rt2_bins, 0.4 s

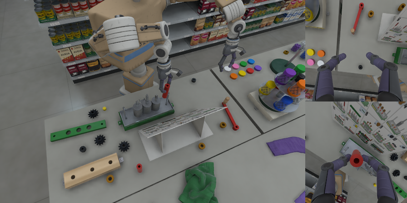R 332 -191 270, 21 -2 -98, 0 -100 2, 22, tips 0 -19 146, 0 20 146. L 544 131 276, 24 -11 -97, -43 -90 0, 51, tips 0 34 146, 0 -34 147. Base. Camera 533 -680 944, -27 47 -84, 84 54 3

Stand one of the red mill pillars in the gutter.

0 126 161 120 128 121 173 240 128 128 128 128 128 128 128 129 128 128 128 128 152 128 128 128 128 128 128 128 128 128
